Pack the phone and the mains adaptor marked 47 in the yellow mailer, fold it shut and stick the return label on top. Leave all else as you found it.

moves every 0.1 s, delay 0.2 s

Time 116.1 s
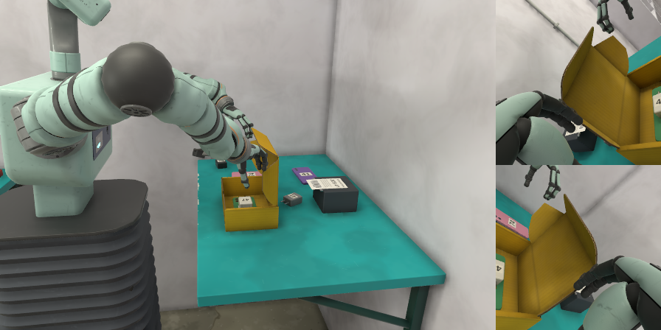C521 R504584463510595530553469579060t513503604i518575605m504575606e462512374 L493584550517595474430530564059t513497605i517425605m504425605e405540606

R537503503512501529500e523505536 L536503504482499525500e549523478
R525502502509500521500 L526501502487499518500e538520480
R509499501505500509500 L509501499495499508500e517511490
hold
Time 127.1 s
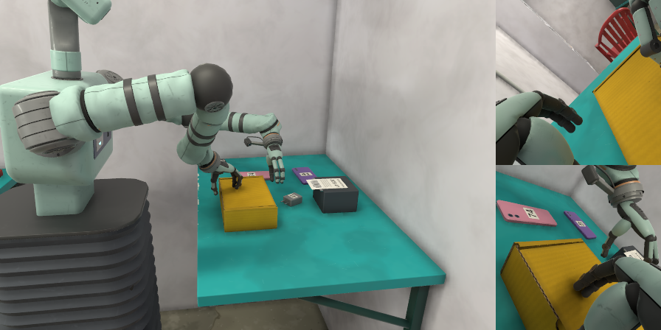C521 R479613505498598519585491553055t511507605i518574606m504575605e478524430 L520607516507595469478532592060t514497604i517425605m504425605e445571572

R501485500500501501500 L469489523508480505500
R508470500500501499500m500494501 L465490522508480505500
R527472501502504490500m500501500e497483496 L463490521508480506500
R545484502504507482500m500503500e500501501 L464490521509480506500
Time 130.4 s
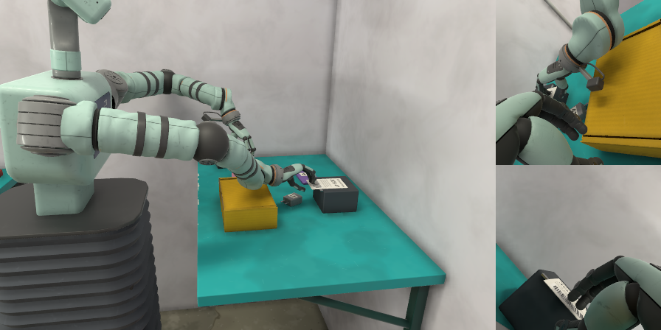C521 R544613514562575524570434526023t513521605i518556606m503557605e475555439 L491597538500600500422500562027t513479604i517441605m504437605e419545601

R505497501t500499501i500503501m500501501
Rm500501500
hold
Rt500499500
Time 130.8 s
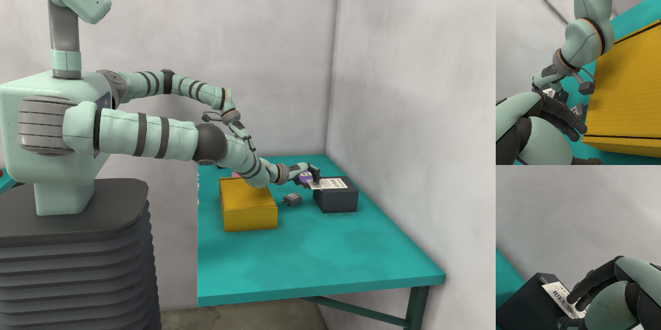C521 R548612515562575524570433526018t513524604i518554605m503555605e473557443 L491597539500600500422500562031t512482604i517439605m504438605e419545601

hold
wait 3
R498497498
hold
hold
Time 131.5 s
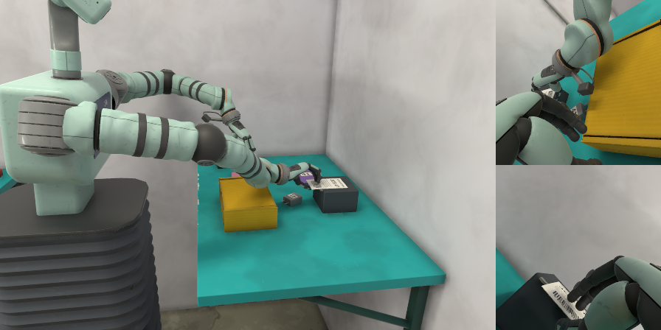C521 R548613515562575524570433526020t513523604i518556606m503556605e474557442 L491597539500600500422500562031t512482604i517439605m504439605e419545601

hold
R500498499t500505500i500494500m500496500
hold
Rt500505500i500493499m500496500
R499498499t500504500i500493499m500495500
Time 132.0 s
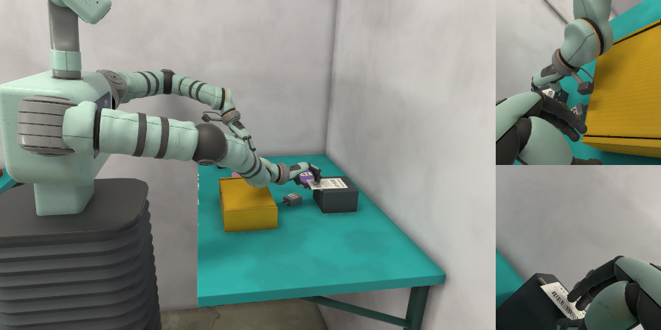C521 R548612515562575524570433526018t513524604i518555606m503555605e474557442 L491597538500600500422500562031t512482604i517439605m504439605e419545601

Rt500504500i500494500
Rt500505500i500500501m500495500
Rt500499500i500501500m500495500 L499498499
Rm500497500
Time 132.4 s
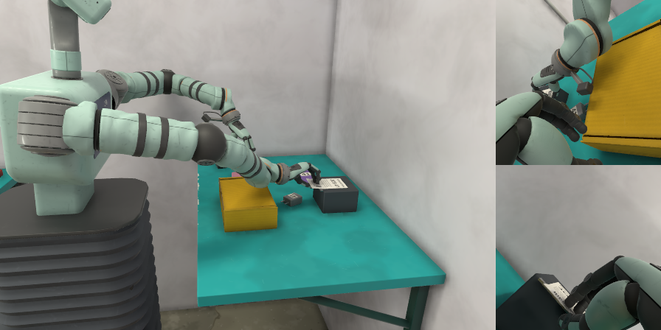C521 R548612515562575524570433526007t513528605i518547606m503549605e473557442 L491597538500600500422500562031t512482604i517439605m504439605e419545601

Rt501509497i500491497m500498498
Ri500492498
hold
Rt500507498i499493498
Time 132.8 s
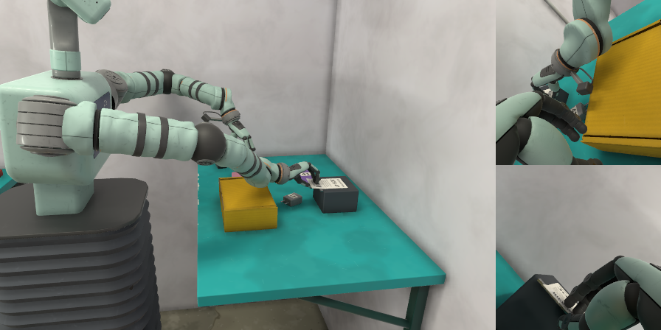C521 R548612515562574524570433526007t513528605i518547605m503548606e473557443 L491597539500600500422500562031t512482604i517439605m504439605e419545601

hold
Rt500507498i499492497m500498500
Rt501508498i499491497
Rt501509497i499490496
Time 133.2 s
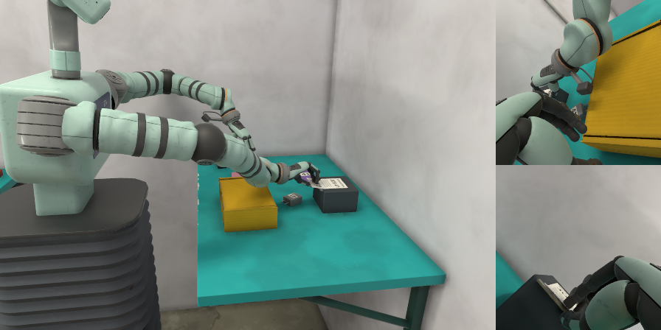C521 R548612515563574524570433526003t513531604i518546606m503547604e473557442 L491597539500600500422500562031t512482604i517439605m504439605e419545601

Rt501510497m500498499
Rt501511496i499489495m500497499
hold
Rt501513496i499488495
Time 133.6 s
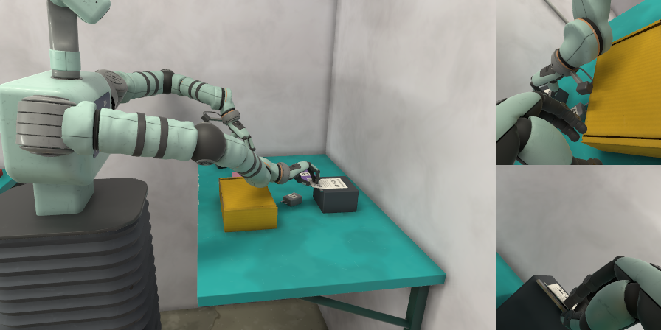C521 R548612515563574524569433526001t513532604i518546606m503547604e473557442 L491597538500600500422500562031t512482604i517439605m504439605e419545601

R499500499
R500499499t501513495i499486494m501496498
R500498499t502513495i498485493m501495498
R499496499t501513495i497484493
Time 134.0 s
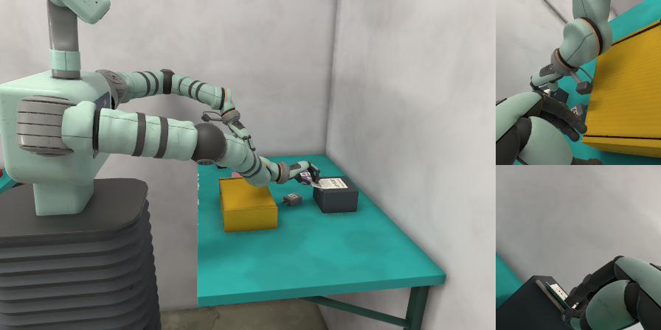C521 R548611515563574524569433526000t513534604i518546606m503546605e474557442 L491597538500600500422500562031t512482604i517439605m504439605e419545601

R499493500t501514494i497483492
R498488499
R495479498
R491471496e507477490
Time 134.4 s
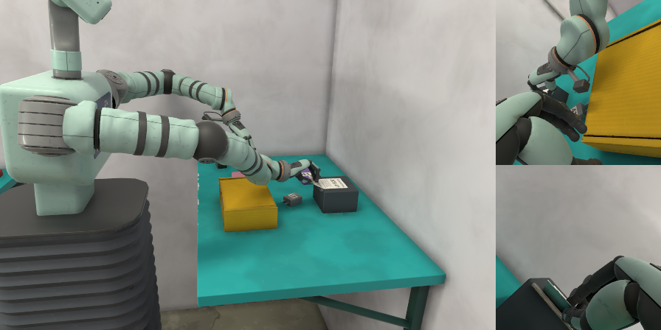C521 R549610515562575524570433526000t512535603i516544605m504544604e474555442 L492597539500600500422500562031t512482604i517439605m504439605e419545601

R488461493e509469486
R484456492e508465482
R476459492500497500500e507467479
R470464491500494500500e504467474
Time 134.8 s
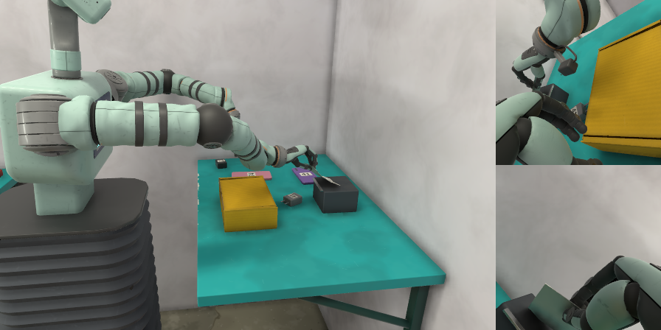C521 R545596514562574524570433526000t512535603i515543604m504544604e477545436 L491597538500600500422500562031t512482604i517439605m504439605e419544601

R470476492500486501500
R472488494499478501500
R473496496499474501500
R473498497499473501500e500493473
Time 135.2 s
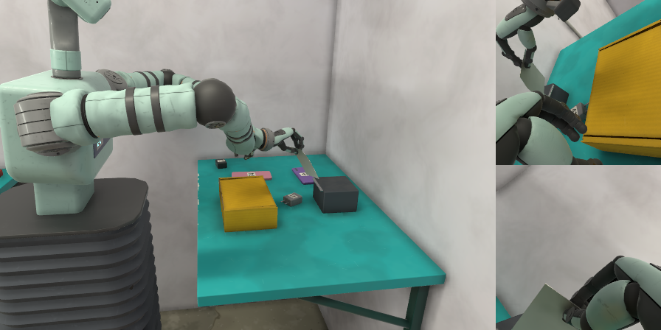C521 R532583511558575533565434537000t512535603i515543604m504544604e480531425 L491597539500600500422500562031t512482604i517439605m504439605e419544601

R473498497499474501500e499495475
R473498497499474501500e499503474
R472498498499473501500
R472498498499473501500
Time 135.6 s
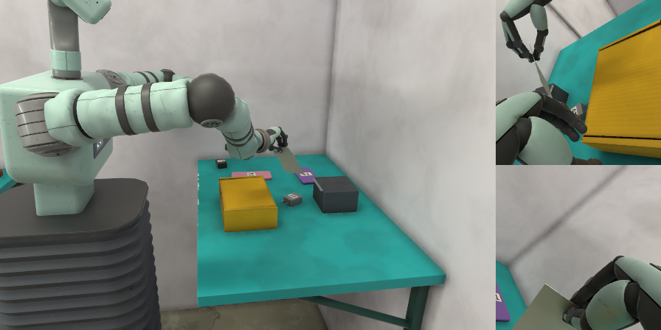C521 R518582511538576553543435563000t512535603i515543604m504544604e480528409 L492597539500600500422500562031t512482604i517439605m504439605e419544601

R472499498499473501500
R473500497499473501500
R477504495498474501500
R480508493498475500500
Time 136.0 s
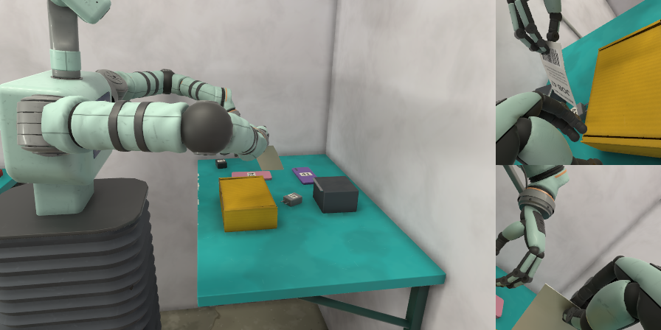C521 R505582511513577562514437576000t512535603i515543604m504544604e478544398 L491597539500600500422500562031t512482604i517439605m504439605e418544601

R479512493499474501500
R479512495500475501500t501514494i501485493
R486507498501485501500
R495502499500495501500
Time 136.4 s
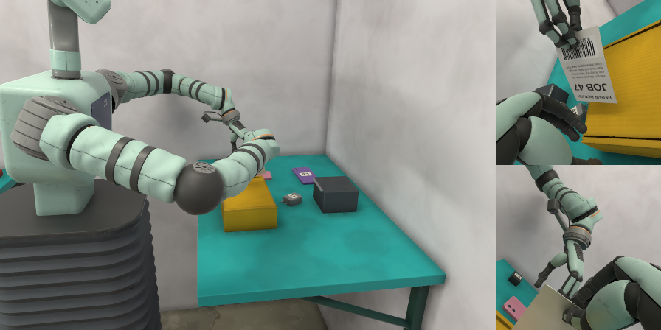C521 R496587508489579560485438577000t512535603i516542604m504544604e474565399 L491597538500600500422500562031t512482604i517439605m504439605e419544601

Ri499488494
hold
R499500499 L499499498
R499506499 L499501493
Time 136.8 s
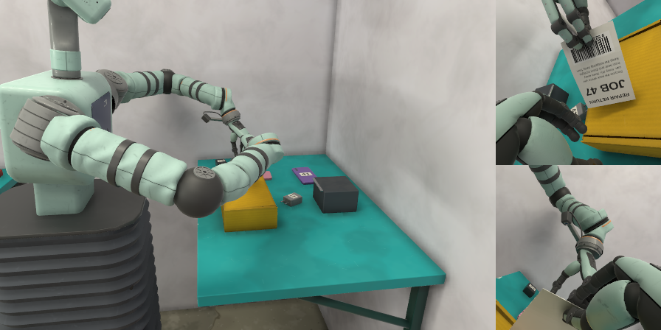C521 R495587508485579560482438577000t512535603i517541604m504545604e474566400 L491597538500600500422500562031t512482604i517439605m504439605e419544601

R499513499 L499504487500499500500
R500513496 L500505485
R500512492 L500505485500499500500
R500511488t503514495i500490495m499497499 L500505485
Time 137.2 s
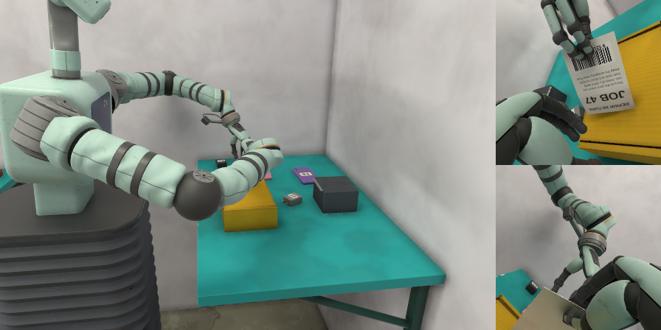C521 R495592508485579560482438577000t511533604i516542604m504545604e474568401 L492599535500600500421500562031t512482604i517439605m504439605e420546600

R500512485t503511496i500492496m499498499 L500505486
R501513485 L499505485500499500500
R501514487m500499500 L499506484
R500515488 L501509478
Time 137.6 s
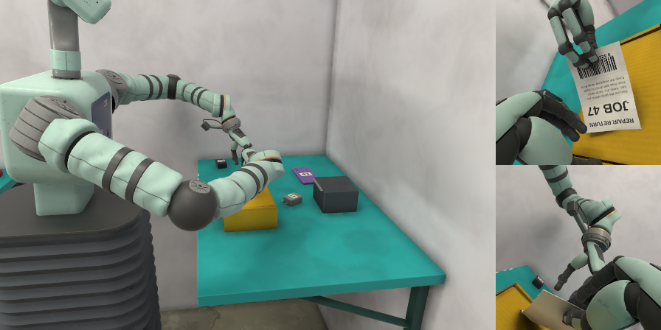C521 R495598503485579560482438577000t511534604i516541604m503545604e472572398 L492602529500600500420500561031t512482604i517439605m504439605e424549598

R500516490t503512495 L503513472
R500514493t503513495i500491496m500497498 L503514473
R500513495 L502513478
R499511496i500490496 L501511485
